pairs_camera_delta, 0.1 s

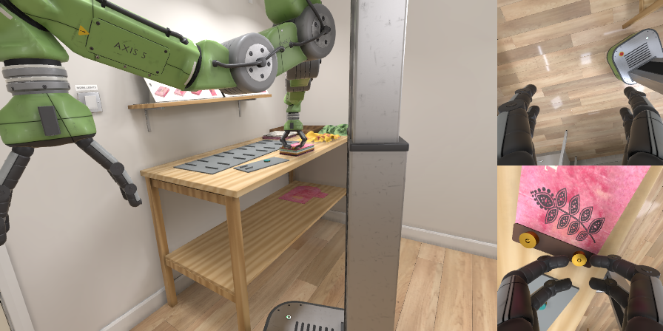R 231 -85 1374, 3 99 16, 94 2 -35, 27, tips 19 -22 131, 18 21 130, -18 20 131, -18 -20 130. L -233 59 354, 7 96 25, 79 -21 57, 126, tips 18 74 147, 18 -74 147, -18 -74 147, -18 74 147. Base. Camera 324, -7 -96 -25

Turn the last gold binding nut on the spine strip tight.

R: position x=+2 y=+2 z=+0 rotation rx=-0.6 ry=-6.0 rz=-1.6 grip=-1 thumb thumb_x=+0 thumb_y=+1 thumb_z=+0 index index_x=+0 index_y=+0 index_z=+0 middle middle_x=+0 middle_y=+0 middle_z=+0 ring ring_x=+0 ring_y=+0 ring_z=+0 | L: position x=+0 y=+0 z=+0 | base forward=+0 left=+0 turn_left=+0.0
